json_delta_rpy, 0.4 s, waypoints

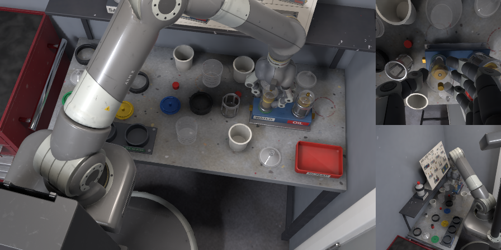R 496 -402 126, 0 -2 -100, 1 -100 2, 43, tips 0 -31 176, 30 23 177, 0 35 179, -30 23 177. Base. Camera -183 -330 1199, 43 12 -90, 24 -97 -1

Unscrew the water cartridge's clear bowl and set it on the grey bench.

{"arm": {"position": {"x": -4.2, "y": -0.7, "z": 0.1}, "rotation": {"roll": 0.1, "pitch": 0.1, "yaw": 49.2}, "grip": 0.19, "thumb": {"thumb_x": 0.0, "thumb_y": 9.3, "thumb_z": -2.4}, "index": {"index_x": 0.0, "index_y": 0.8, "index_z": 0.0}, "middle": {"middle_x": 0.0, "middle_y": -14.5, "middle_z": -2.8}, "ring": {"ring_x": 0.0, "ring_y": -0.6, "ring_z": 0.0}}}
